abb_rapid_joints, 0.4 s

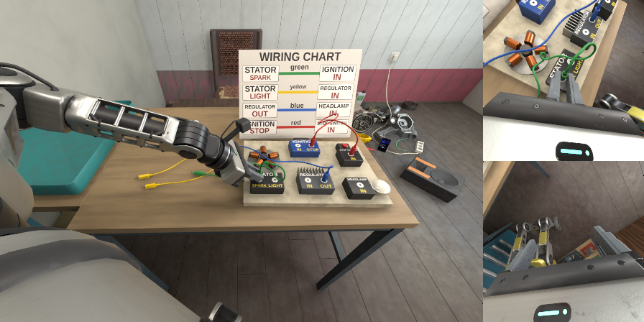R joints 157 82 -121 122 -63 115 -136, 278 -350 325, 0 0 -100, 0 -100 0, 110. L joints 81 69 -108 126 50 -30 30, 424 165 78, 49 -49 -72, -71 -70 -1, 12. Torso joints 399. Base. Head 29 46. Camera 109 39 473, 61 33 -72, 48 -88 0
T_ROB_R: MoveAbsJ [157.2,82.1,-121.1,122.0,-62.6,115.1,-136.2], vmax, fine, tool0;
T_ROB_R: g_MoveTo 110.0;
T_ROB_L: MoveAbsJ [81.5,68.7,-108.0,125.7,50.2,-30.2,29.7], vmax, fine, tool0;
T_ROB_L: g_MoveTo 12.3;
Set_torso [398.6];
Set_base [0.0,0.0,0.0];
Set_head [28.7,45.8];

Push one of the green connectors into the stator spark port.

T_ROB_R: MoveAbsJ [157.1,81.7,-121.2,121.7,-62.6,115.0,-136.3], vmax, fine, tool0;
T_ROB_L: MoveAbsJ [80.6,67.7,-108.3,124.5,49.9,-30.3,29.9], vmax, fine, tool0;
T_ROB_L: g_MoveTo 0.4;
Set_base [-0.2,0.0,0.0];
